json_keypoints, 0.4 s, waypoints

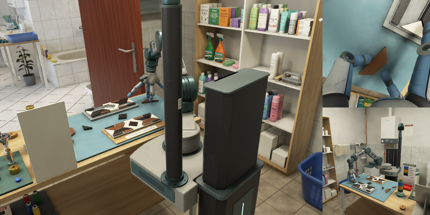R 608 -293 888, 5 10 -99, 89 -46 0, 40, tips 0 -29 158, 124 0 138, 0 30 158, -124 0 138. Base. Camera -562 653 1510, 68 -60 -42, -67 -74 -3
{"arm": {"points": [602.0, -304.2, 1007.6, 580.9, -278.8, 888.4, 634.5, -306.2, 888.2], "thumb": [0.0, -29.5, 157.8], "index": [123.8, 0.0, 138.0], "middle": [0.0, 29.6, 157.6], "ring": [-123.9, 0.0, 138.2]}, "base": [0.0, 0.0, 0.000]}

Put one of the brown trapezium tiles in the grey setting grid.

{"arm": {"points": [602.2, -304.4, 997.2, 586.6, -281.8, 877.9, 629.2, -303.5, 877.8], "thumb": [0.0, -22.4, 157.9], "index": [123.5, 0.0, 138.2], "middle": [0.0, 24.3, 157.6], "ring": [-123.2, 0.0, 138.5]}}
